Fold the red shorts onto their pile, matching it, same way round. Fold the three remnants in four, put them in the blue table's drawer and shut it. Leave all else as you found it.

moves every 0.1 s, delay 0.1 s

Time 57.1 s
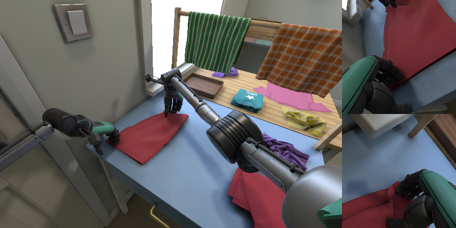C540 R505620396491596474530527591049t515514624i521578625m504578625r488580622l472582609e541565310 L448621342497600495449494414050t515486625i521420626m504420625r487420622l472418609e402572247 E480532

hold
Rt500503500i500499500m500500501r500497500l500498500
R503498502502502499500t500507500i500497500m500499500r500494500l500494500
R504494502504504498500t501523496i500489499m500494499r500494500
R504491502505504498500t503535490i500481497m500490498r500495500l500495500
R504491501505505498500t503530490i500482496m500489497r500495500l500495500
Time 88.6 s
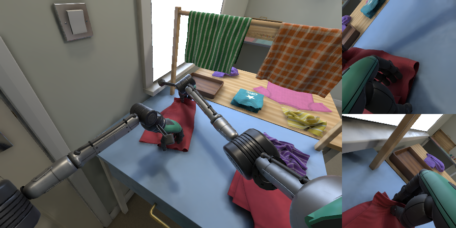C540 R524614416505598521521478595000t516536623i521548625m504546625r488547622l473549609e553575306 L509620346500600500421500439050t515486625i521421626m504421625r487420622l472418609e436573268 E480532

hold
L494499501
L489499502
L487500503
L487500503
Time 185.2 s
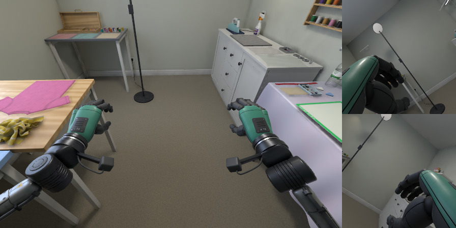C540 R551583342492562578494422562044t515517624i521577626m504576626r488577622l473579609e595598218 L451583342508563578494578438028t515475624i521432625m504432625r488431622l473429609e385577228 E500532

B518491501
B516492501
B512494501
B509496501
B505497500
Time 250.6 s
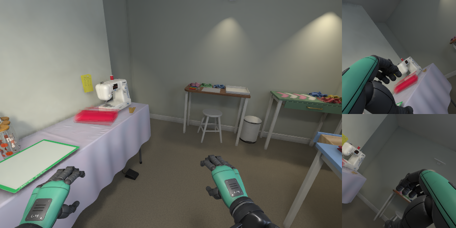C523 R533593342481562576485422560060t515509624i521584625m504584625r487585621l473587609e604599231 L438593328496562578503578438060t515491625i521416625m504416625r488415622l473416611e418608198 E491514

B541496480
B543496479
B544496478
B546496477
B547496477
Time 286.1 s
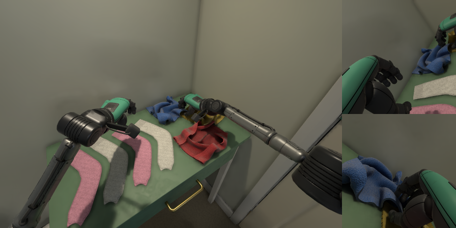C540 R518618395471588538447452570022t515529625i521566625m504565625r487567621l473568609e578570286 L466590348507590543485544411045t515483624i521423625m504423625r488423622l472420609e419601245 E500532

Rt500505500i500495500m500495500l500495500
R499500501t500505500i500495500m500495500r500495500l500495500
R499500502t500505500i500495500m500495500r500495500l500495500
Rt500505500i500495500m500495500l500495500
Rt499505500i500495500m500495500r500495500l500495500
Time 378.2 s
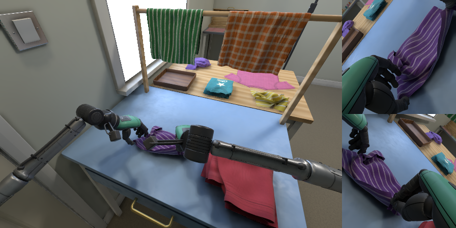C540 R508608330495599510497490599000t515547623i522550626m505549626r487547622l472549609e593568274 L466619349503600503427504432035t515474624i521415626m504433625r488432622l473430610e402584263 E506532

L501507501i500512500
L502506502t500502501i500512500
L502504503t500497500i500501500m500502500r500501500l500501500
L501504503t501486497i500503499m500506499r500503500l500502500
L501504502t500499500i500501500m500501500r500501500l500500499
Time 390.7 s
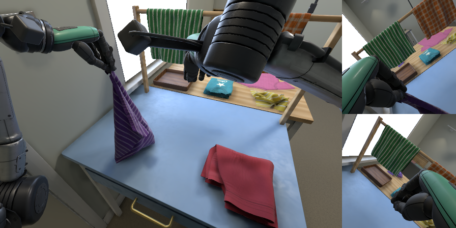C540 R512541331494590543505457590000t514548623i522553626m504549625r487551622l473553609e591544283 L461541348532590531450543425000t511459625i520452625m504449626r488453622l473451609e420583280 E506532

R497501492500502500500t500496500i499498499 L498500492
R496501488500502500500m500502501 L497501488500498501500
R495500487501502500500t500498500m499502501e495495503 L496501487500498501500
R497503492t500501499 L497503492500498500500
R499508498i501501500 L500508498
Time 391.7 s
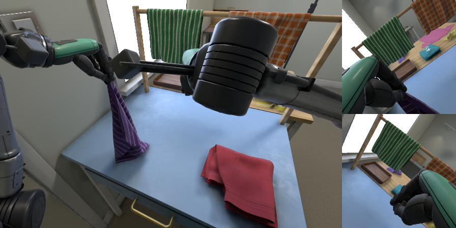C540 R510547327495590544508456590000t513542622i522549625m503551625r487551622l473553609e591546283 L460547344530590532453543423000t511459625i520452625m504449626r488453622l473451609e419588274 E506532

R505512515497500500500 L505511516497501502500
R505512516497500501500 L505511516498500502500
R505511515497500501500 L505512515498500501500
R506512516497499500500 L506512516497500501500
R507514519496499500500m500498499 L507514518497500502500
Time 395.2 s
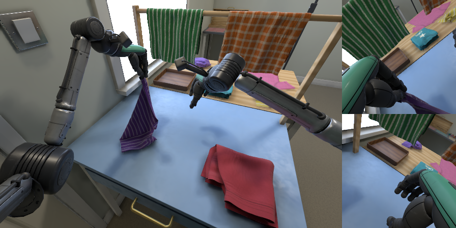C540 R520578363473594519518486597046t514516624i522577626m504577625r487577621l473578609e593559278 L477561379519597512446521418000t511459625i520452625m504449626r488453622l473451609e433571293 E506532

R495496493501503509500 L504472492502501498500e506492505
R495496493501503508500 L504471493502501498500
R495495493501504508500 L505472492502500498500
R495496493500504509500 L505472492502500498500
R495496493500503509500 L505472492
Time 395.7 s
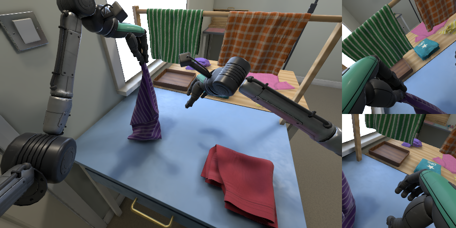C540 R517576360461589522525488596045t515517624i522577626m504577625r487578622l473579609e595563276 L479547376522596516446525420000t511459625i520452625m504449626r488453622l473451609e435567296 E506532

R495496493501503508500 L504471492501500498500
R496496493501503507500 L504475493502500498500
R497497496500501505500 L502485496
hold
R500500500 L500500500
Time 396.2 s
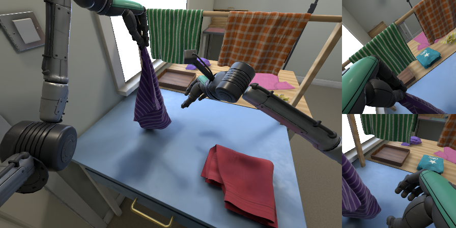C540 R514574356449582525532492594045t515517624i522577626m504577625r487578622l473579609e596566273 L482533372525595519447530420000t511459625i520452625m504449626r488453622l473451609e436561298 E506532

hold
hold
hold
hold
hold
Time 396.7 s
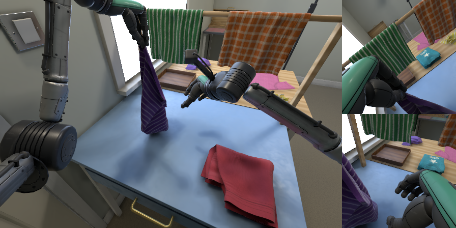C540 R514574356448582525532492594045t515517624i522577626m504577625r487578622l473579609e596566273 L482533372525595519447529420000t511459625i520452625m504449626r488453622l473451609e437561298 E506532

hold
hold
hold
hold
hold
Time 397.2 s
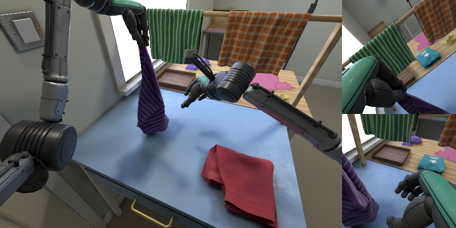C540 R514574356448582525532492594045t515517624i522577626m504577625r487578622l473579609e596566273 L482533372525595519447529420000t511459625i520452625m504449626r488453622l473451609e437561298 E506532

hold
hold
hold
hold
hold
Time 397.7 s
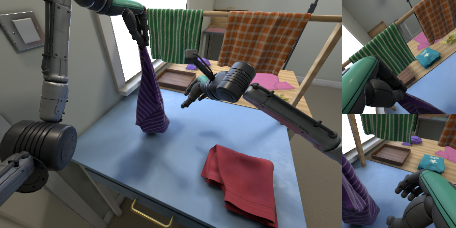C540 R514574356448582525532492594045t515517624i522577626m504577625r487578622l473579609e596566273 L482533372525595519447529420000t511459625i520452625m504449626r488453622l473451609e437561298 E506532

hold
hold
hold
hold
hold
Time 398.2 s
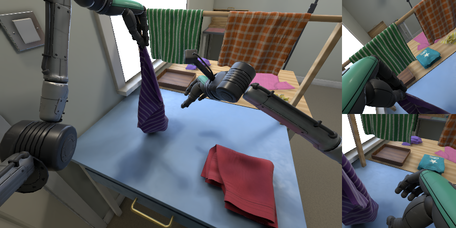C540 R514574356448582525532492594045t515517624i522577626m504577625r487578622l473579609e596566273 L482533372525595519447529420000t511459625i520452625m504449626r488453622l473451609e437561298 E506532

hold
hold
hold
hold
hold
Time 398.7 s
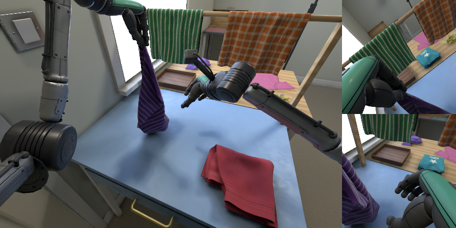C540 R514574356448582525532492594045t515517624i522577626m504577625r487578622l473579609e596566273 L482533372525595519447529420000t511459625i520452625m504449626r488453622l473451609e437561298 E506532

hold
hold
hold
hold
hold
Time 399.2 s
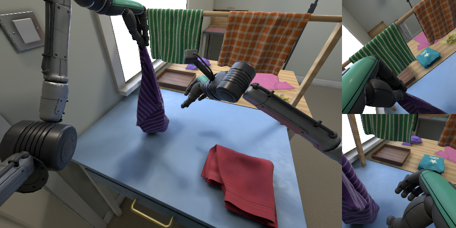C540 R514574356448582525532492594045t515517624i522577626m504577625r487578622l473579609e596566273 L482533372525595519447529420000t511459625i520452625m504449626r488453622l473451609e437561298 E506532

R496498494502506502500t500501500i499498499m500499500r500499500
R492497489504512504500t500505500i499494499m500495500r500495500l500496500e495506501
R489496486504514505500i500495500e492507502
R489496486504513506500i500496500m500495500r500495500e490508502
R490496487504513506500t500500501i500501500m500500501l500497500
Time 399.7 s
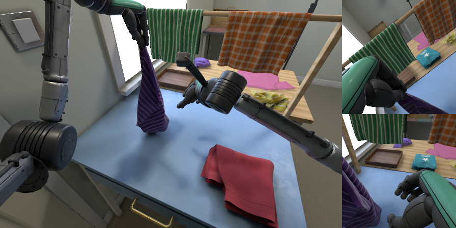C540 R510572352449577537548490587037t515521624i521572625m504573625r487573622l473576609e594568274 L482533372525595519447529420000t511459625i520452625m504449626r488453622l473451609e437561298 E506532

R490497487504514505500t500508499i500496500m500498500
R490497487504514505500t500501500i500499500l500499500
R490497488504513505500t500506499i500497500m500497499l500499500
R489499494504513505500t500498500i500501500m500499500
R489502500505513505500
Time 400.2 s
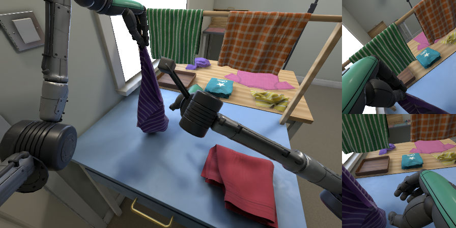C540 R505571346453569556569489571030t515525624i521570625m504570625r487571622l473573609e586573275 L482533372525595519447529420000t511459625i520452625m504449626r488453622l473451609e437561298 E506532

R489503503505514505500i500501500
R488504504504514505500e475503507
R488504504504513505500
R488503504504513505500
R488503504504514505500
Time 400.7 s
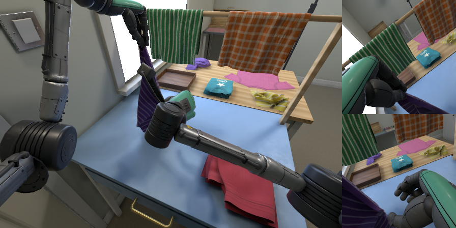C540 R499572349464559572586492551032t515523624i521571625m504570625r487571622l473573609e572576279 L482533372525595519447529420000t511459625i520452625m504449626r488453622l473451609e437561298 E506532

R489503503504513505500
R493502502503507503500
R498500501501502501500
hold
hold
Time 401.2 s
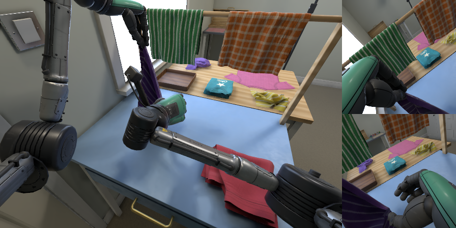C540 R496573350471554579593495537032t515523624i521571625m504570625r487571622l473573609e562577280 L482533372525595519447529420000t511459625i520452625m504449626r488453622l473451609e437561298 E506532

hold
hold
R498503504
R496505509
R494506511
R494506512
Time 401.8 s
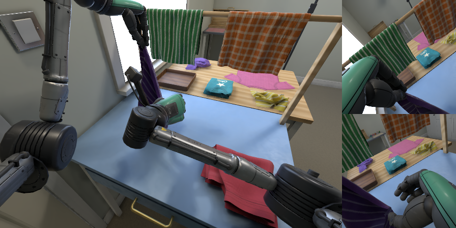C540 R495574352471554579593495537032t515523624i521571625m504570625r487571622l473573609e561577280 L482533372525595519447529420000t511459625i520452625m504449626r488453622l473451609e436561298 E506532

R495506512
R495506511e495496503
R495506511
R495505510
R497503506
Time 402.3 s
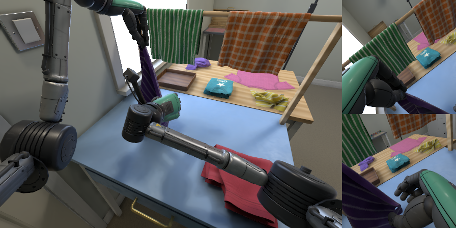C540 R492578359471554579593495537032t515523624i521571625m504570625r487571622l473573609e557576281 L482533372525595519447529420000t511459625i520452625m504449626r488453622l473451609e437561298 E506532

hold
hold
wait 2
Rt500501500i500498500m500497500r500497500l500498500
Rt500504500i500496500m500495500r500494500l500496500
Ri500496500m500495500
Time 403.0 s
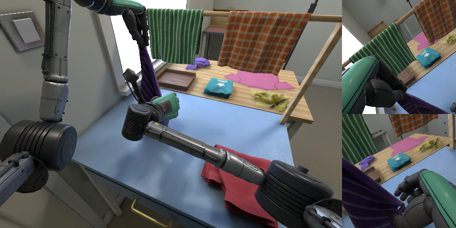C540 R491579360471554579593495537031t515523624i521570625m504569625r487570622l473572609e556576281 L482533372525595519447529420000t511459625i520452625m504449626r488453622l473451609e437561298 E506532

Ri500496500m500495500r500494500l500495500
Rt500503500i500496500m500495500r500494500l500495500
Ri500496500m500495500r500494500l500495500
Rt500503500i500496500m500495500r500494500l500495500
Rt500503500i500496500m500495500r500494500l500495500
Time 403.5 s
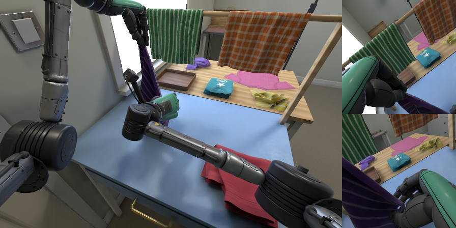C540 R491579360471554579593495537019t515528624i521563625m504561625r487560622l473565609e556576281 L482533372525595519447529420000t511459625i520452625m504449626r488453622l473451609e437561298 E506532

Rt500503500i500496500m500495500r500494500l500495500
Rt500504500i500495500m500495500r500494500l500494500
Rt500504500i500495500m500495500r500495500l500494500
Rt500504500i500495500m500495500r500494500l500494500
Rt500504500i500495500m500495500r500494499l500494500
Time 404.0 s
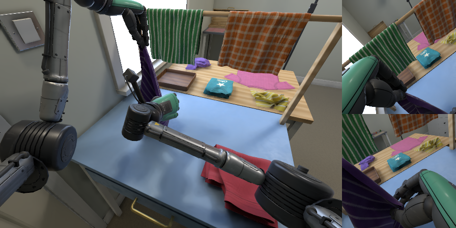C540 R491579360471554579593495537008t515533624i521558625m504554626r487553622l473557610e556576281 L482533372525595519447529420000t511459625i520452625m504449626r488453622l473451609e437561298 E506532

Rt500504500i500495500m500494500l500494500
Rt500504501i500495500
Rt500504500i500495499
Rt499505500i500494498
Rt499507499
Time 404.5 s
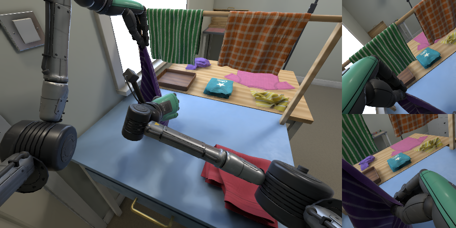C540 R491579360471554579593495537000t515537625i521550625m504548626r487547621l473550610e556576281 L482533372525595519447529420000t511459625i520452625m504449626r488453622l473451609e437561298 E506532

Ri500496499
Rt501508497i499497499m500497498
Rt502518494i499492497m501494497
Rt503527488i498486494m501492495
Rt503530487i498486494m501491495
hold
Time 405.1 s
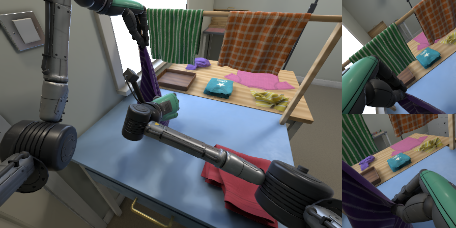C540 R491579360471554579593495537000t515538625i521548625m504548626r487547621l473549610e556576281 L482533372525595519447529420000t511459625i520452625m504449626r488453622l473451609e437561298 E506532

Rt503529487
Ri495489495
Ri495490495
hold
hold
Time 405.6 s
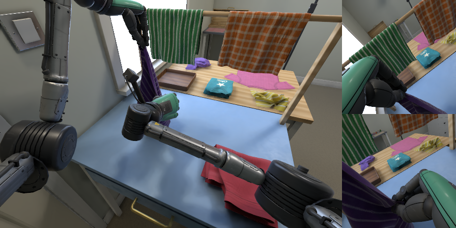C540 R491579360471554579593495537000t515541625i525545624m503548626r487547621l473549610e556576281 L482533372525595519447529420000t511459625i520452625m504449626r488453622l473451609e437561298 E506532

hold
hold
hold
hold
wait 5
R504492495499498497500 L496498496
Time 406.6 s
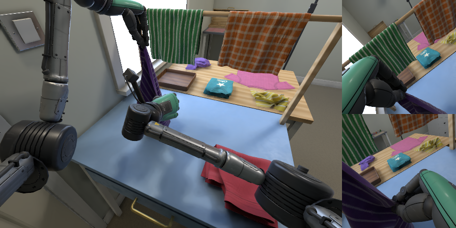C540 R491579360471554579593495537000t515541625i525545624m503548626r487547621l473549610e556576281 L482533372525595519447529420000t511459625i520452625m504449626r488453622l473451609e437561298 E506532

R508485490498495494500 L492496491501499500500
R510481488498493492500 L491495489501499499500
R510481488498493492500 L491496489501499499500
R509482488498494492500 L491496490501498499500
R509482488498494492500e515489504 L491496490
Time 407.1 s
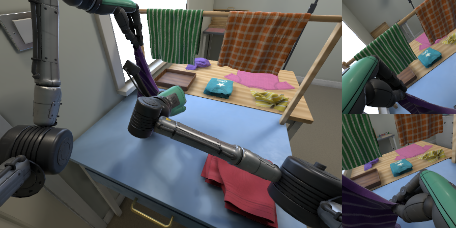C540 R496571355470560574587485547000t515541624i525545624m503548626r487547621l473549610e563574282 L478531367525594521449532420000t511459625i520452625m504449626r488453622l473451609e434563297 E506532

R509482488498494492500m502491495 L491496490501499500500
R509482488498493492500 L491496490501499500500
R509482488498493492500 L490496490501498499500
R509482488498494492500 L490497490
R507483488498493491500 L491501489501499499500
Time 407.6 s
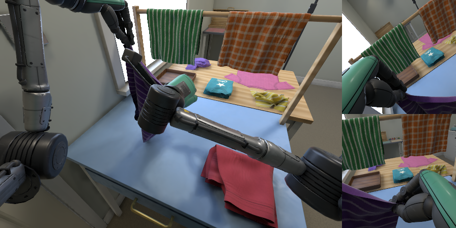C540 R501561348471567568578475558000t514541624i525545624m503549626r487547621l473549610e571569283 L473529362526594524452534419000t511459625i520452625m504449626r488453622l473451609e431565296 E506532

R505484488497492491500 L491505488502500499500
R505485487497492490500e510486504 L491508487502500499500
R504485487497492490500 L492508487502500499500
R504485487497492490500 L492508488501500499500
R504484487498492490500 L491507488501500499500
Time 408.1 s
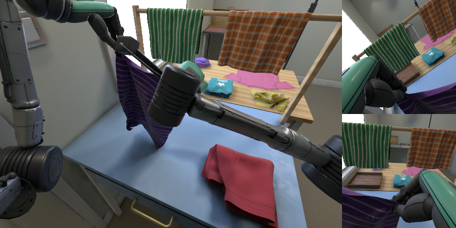C540 R504553341474575561563465570000t514541624i525545624m503549626r487547621l473549610e576562285 L468532356528592527453538420000t511459625i520452625m504449626r488453622l473451609e428571291 E506532

R504485487498492490500t504526488 L491507487502500499500
R504486487497492490500 L492507487502500499500
R501490488496491489500 L493507488501500499500
R499493489496490488500 L494507488
R499495490497490487500 L494506488501500499500
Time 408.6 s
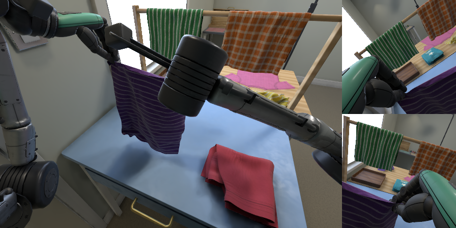C540 R505547334481583553543459581000t514542624i525545624m503549626r487547621l473549610e580556286 L464536349530591530454541421000t511459625i520452625m504449626r488453622l473451609e425578286 E506532

R499495490497489487500e506486501 L494505489
R499496489496489487500 L495506489501500500500
R499496490497490488500 L495505489
R499497494498494492500 L496503493
hold
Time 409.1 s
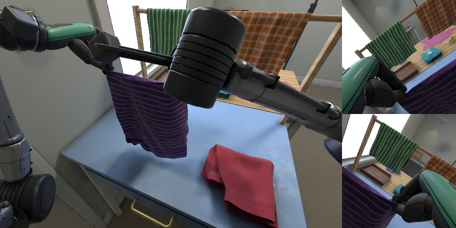C540 R505545329492589545517456588000t514542624i525545624m503550627r487547621l473549610e582550287 L461539343530590532454543422000t511459625i520452625m504449626r488453622l473451609e423583281 E506532

R501500499
hold
hold
hold
hold
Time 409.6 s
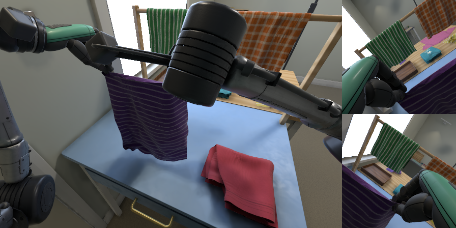C540 R505544328493589545515457589000t514542624i525545624m503550627r487547621l473549610e581549287 L461540343530590531454543422000t511459625i520452625m504449626r488453622l473451609e423584281 E506532

hold
hold
hold
hold
hold
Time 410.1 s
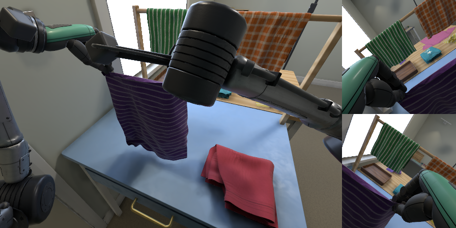C540 R505544328493589545515457589000t514542624i525545624m503550627r487547621l473549610e581549287 L461540343530590531454543422000t511459625i520452625m504449626r488453622l473451609e423584281 E506532

hold
hold
hold
hold
hold
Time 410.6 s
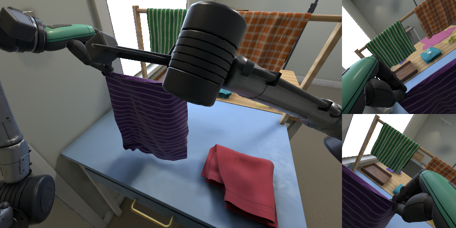C540 R505544328493589545515457589000t514542624i525545624m503550627r487547621l473549610e581549287 L461540343530590531454543422000t511459625i520452625m504449626r488453622l473451609e423584281 E506532

hold
hold
hold
hold
hold
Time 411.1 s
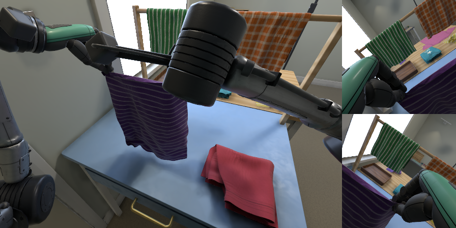C540 R505544328493589545515457589000t514542624i525545624m503550627r487547621l473549610e581549287 L461540343530590531454543422000t511459625i520452625m504449626r488453622l473451609e423584281 E506532

R501504501 L499504502
R501509502 L500508503
R501511503 L501510503
R501511503 L501510503
R501511503 L500510502
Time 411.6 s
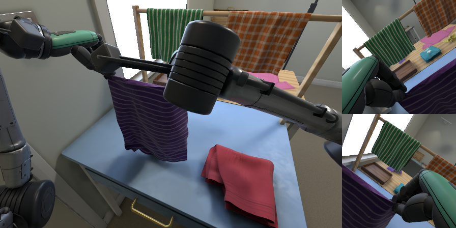C540 R505547329493589545515457589000t514542624i525545624m503550627r487547621l473549610e582551286 L462543343530590531454543422000t511459625i520452625m504449626r488453622l473451609e423586279 E506532

R501511503 L501510503
R503510506499500501500 L502510507
R504510510 L503510511499500500500
R505510512499500501500 L504509512499500501500
R504510512498500500500 L503509512499500501500
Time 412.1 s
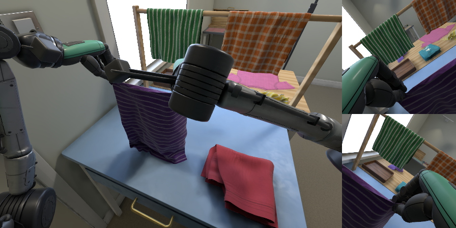C540 R506554332492590544515458589000t514542624i525545624m503550627r487547621l473549610e584554285 L463549347530590530454542422000t511459625i520452625m504449626r488453622l473451609e424589276 E506532

R504510512498500500500 L503509512499500501500
R504510512 L503509512499500501500
R505510512499500501500e507502496 L504509512499500501500e506500502
R505510512498500501500 L504509513498500501500
R506511514498500501500 L504510514498500501500
